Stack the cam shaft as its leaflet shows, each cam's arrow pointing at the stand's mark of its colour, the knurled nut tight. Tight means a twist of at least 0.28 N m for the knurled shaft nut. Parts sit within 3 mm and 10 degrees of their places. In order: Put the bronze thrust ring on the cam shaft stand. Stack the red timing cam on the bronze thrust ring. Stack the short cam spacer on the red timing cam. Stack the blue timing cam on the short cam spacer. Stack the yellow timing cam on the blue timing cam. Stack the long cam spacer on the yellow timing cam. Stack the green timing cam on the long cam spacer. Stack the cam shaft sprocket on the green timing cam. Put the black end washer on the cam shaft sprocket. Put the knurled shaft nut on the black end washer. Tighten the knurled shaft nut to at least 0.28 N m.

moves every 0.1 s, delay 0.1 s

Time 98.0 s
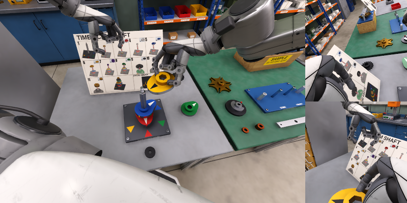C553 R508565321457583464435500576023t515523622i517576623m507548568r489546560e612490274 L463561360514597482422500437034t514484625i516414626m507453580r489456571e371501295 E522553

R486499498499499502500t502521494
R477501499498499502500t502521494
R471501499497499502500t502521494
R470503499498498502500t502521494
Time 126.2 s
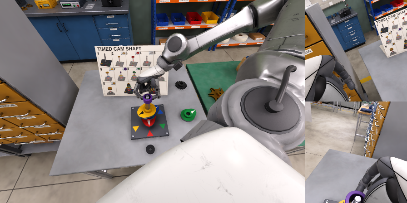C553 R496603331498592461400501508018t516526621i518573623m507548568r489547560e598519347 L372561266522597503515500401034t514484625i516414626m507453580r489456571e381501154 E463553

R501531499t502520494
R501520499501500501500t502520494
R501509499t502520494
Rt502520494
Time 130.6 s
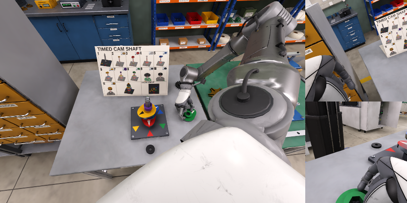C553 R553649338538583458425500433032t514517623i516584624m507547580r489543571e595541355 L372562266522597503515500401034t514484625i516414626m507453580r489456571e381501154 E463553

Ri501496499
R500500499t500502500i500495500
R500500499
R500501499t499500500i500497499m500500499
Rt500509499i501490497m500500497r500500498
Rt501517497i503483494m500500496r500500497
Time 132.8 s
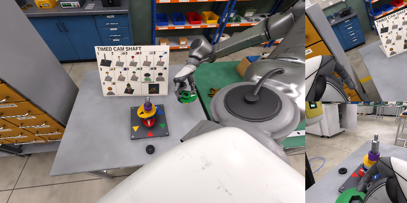C553 R542614344518583447405500468022t515524622i518576623m507548567r489547560e610525338 L372562266523597503515499401034t514484625i516414626m507453580r489456571e380501154 E463553

R472464506500518500500t502521494
R469465503500518500500t502521494
R466468498500518500500t502521494
R465471493500518501500t502521494
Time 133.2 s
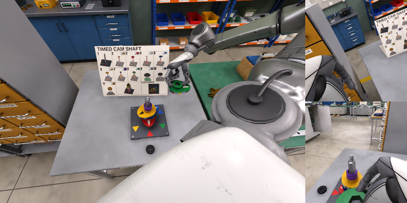C553 R528597348503583444400501497022t515524622i518576623m507548567r489547560e613522333 L372562266522597503515499401034t514484625i516414626m507453580r489456571e380501154 E463553

R465476486500518501500t502521494
R467480483500517501500t502521494
R474486483500514501500t502521494
R482492486501510501500t502521494
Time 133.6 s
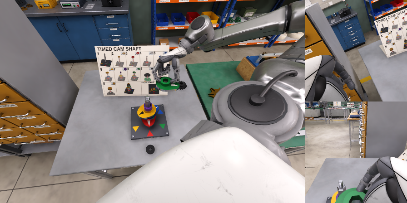C553 R513589343488582444402500521022t515524622i518576623m507548567r489547560e615520330 L372562266522597503515499401034t514484625i516414626m507453580r489456571e381501154 E463553

R491496492t502521494
Rt502521494
R500498499500500500500t502521494
Rt502521494
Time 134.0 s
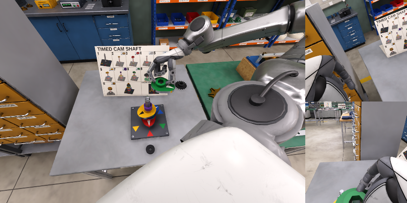C553 R510588340485583446404500527022t515524622i518576623m507548567r489547560e616520329 L372562266522597503515500401034t514484625i516414626m507453580r489456571e381501154 E463553

R501498499t502521494
R499498498t502521494
R492499494t502521494
R484500488t502521494
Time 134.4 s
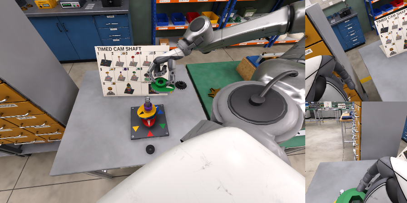C553 R509588340485583446404500527022t515524622i518576623m507548567r489547560e616520329 L372562266522597503515500401034t514484625i516414626m507453580r489456571e380501154 E463553

R478500484499500499500t502521494
R476501482t502521494
R477505483t502521494
R480510485t502521494
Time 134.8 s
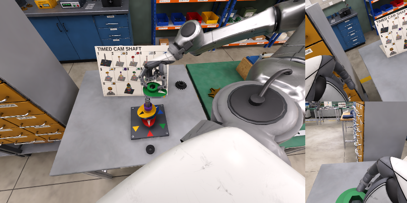C553 R500589334486582445404501527022t515524622i518576623m507548567r489547560e611521335 L372562266522597503515499401034t514484625i516414626m507453580r489456571e381501154 E463553

R489515491t502521494
R497519496t502521494
R501517499500500500500t502521494
R502512499t502521494
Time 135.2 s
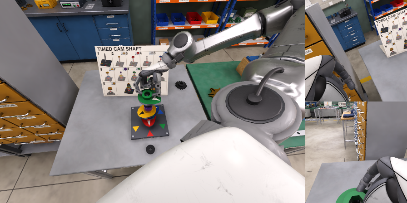C553 R495596331485582445404501527022t515524622i518576623m507548567r489547560e606524342 L372562266523597503515500401034t514484625i516414626m507453580r489456571e381501154 E463553

R501509500t502521494
R501508499t502521494
R501504499500500500500t502521494
Rt502521494
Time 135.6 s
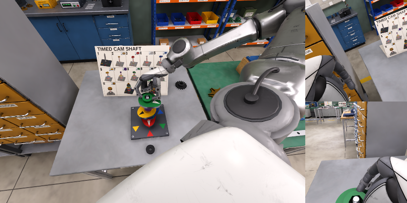C553 R495602331485582444404501527022t515524622i518576623m507548567r489547560e605526343 L372562266522597503515500401034t514484625i516414626m507453580r489456571e381501154 E463553

Rt502521494
Rt502521494
R500498500t502521494
R500501500t502521494
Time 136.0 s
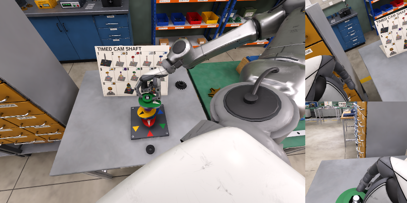C553 R496602331485582444404501527022t515524622i518576623m507548567r489547560e605526344 L372562266522597503515500401034t514484625i516414626m507453580r489456571e381501154 E463553

R500505499t502521494
R501507499t502521494
R501506500t502521494
R500506499t502521494
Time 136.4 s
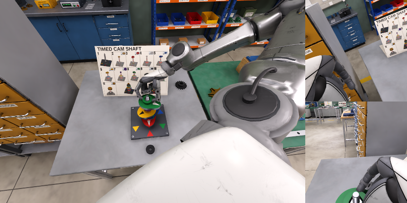C553 R495604331485582444404501527022t515524622i518576623m507548567r489547560e604527345 L372562266522597503515500401034t514484625i516414626m507453580r489456571e381501154 E463553

R500507499t502521494
R500506499t502521494
R500505499t502521494
R500502499t502521494
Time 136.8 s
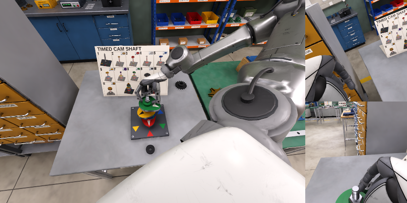C553 R495608331485582444404501527022t515523622i518576623m507548567r489547560e603529346 L372562266522597503515500401034t514484625i516414626m507453580r489456571e381501154 E463553

R500500500t502521494
Rt502521494
Rt502521494
R500499499t502516496i502485495
Rt501506499i501495499
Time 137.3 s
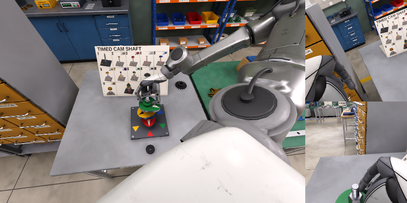C553 R495609331485582444404501527022t515523622i517576623m507548567r489547560e603529346 L372562266522597503515500401034t514484625i516414626m507453580r489456571e381501154 E463553

R501497500t500499500i500501500
R503494508
R505491517t500499500
R508489524i500500499
R511488525t499497500i499504500m500499504r500498503
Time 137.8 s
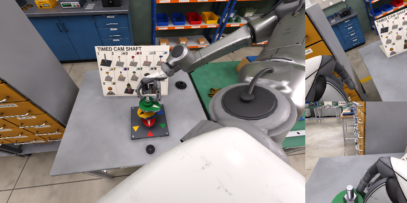C553 R496607335485582444404501527025t515522622i517577623m507548567r489547560e604528345 L372562266523597503515500401034t514484625i516414626m507453580r489456571e381501154 E463553

R518490525t499494503i499508503m500499506r500499505
R527492524500501500500m500500506r500499506
R538496523m500500507r500499506
R546501522500502500500i500502501m500500506r500499505
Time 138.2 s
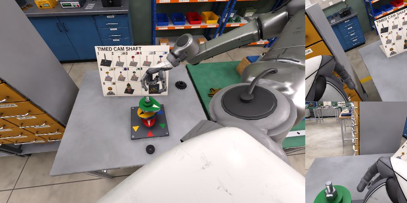C553 R504603345485582444404501527033t514517625i516584626m507547573r489546565e608526340 L372562266523597503515500401034t514484625i516414626m507453580r489456571e381501154 E463553

R548505523m500499505r500498504
R548507524500502500500m500500503r500499503
R547510526
R545513528501502499500
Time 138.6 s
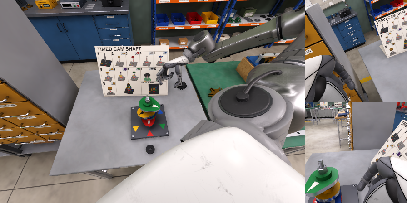C553 R520604354483582445404500529034t514516625i516586627m507547579r489544570e614522332 L372561266522597503515500401034t514484625i516414626m507453580r489456571e380501154 E463553

R542515530
R540517531500501499500
R537520533500501500500
R533523535500502500500
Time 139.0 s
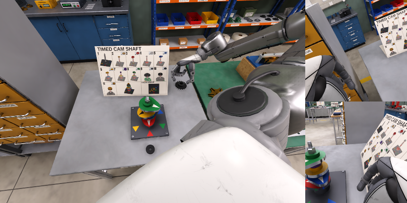C553 R541611368482582446405500532035t514516625i516586627m507547580r489544571e615523331 L372562266523597503515500401034t514484625i516414626m507453580r489456571e380501154 E463553

R528526537501502499500e485517523
R523528539501502499500
R516529541
R511533541501502499500
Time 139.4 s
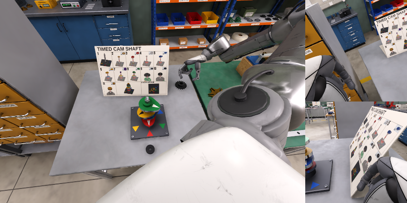C553 R554621383479582447406499535035t514516625i516586627m507547580r489544571e610530340 L372561266522597503515500401034t514484625i516414626m507453580r489456571e380501154 E463553

R503533540
R497532538501502499500
R493525530
R493517521
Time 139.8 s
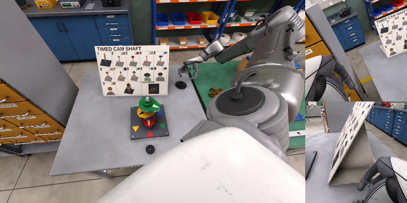C553 R557634400478582447407499537035t514516625i516586627m507547580r489544571e599545351 L372561266522597503515500401034t514484625i516414626m507453580r489456571e380501154 E463553

R495508510
hold
hold
R499499498
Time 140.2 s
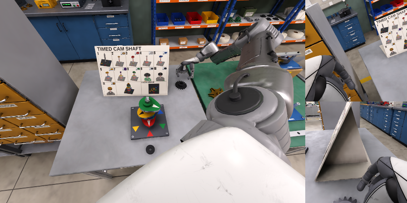C553 R556639406478582448407500538035t514516625i516586627m507547580r489544571e594552355 L372561266522597503515500401034t514484625i516414626m507453580r489456571e381501154 E463553

hold
hold
R499499499
hold
hold
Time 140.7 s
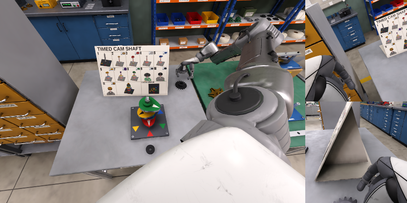C553 R555639406479583448407500538035t514516625i516586627m507547580r489544571e594552355 L372561266522597503515500401034t514484625i516414626m507453580r489456571e381501154 E463553

hold
R497505492t500502500i500499500
R495512485t500505499i500495499m500500499r500500499
R495516484500501500500t500501500i500499500m500500501r500499500
R496517487t500504499i500496499m500500499r500500499
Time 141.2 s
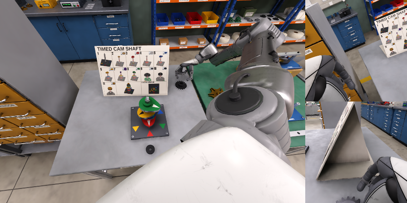C553 R554642404479583448407500538032t514517625i516584626m507547580r489544571e595551354 L372561266522597503515500401034t514484625i516414626m507453580r489456571e381501154 E463553

R497515493t500507499i501493499m500500496r500500497
R499512497t500509499i501491498m500500496
R500507499t500496499i500504499m500500502r500500502
Rt499497498i499504498r500500503
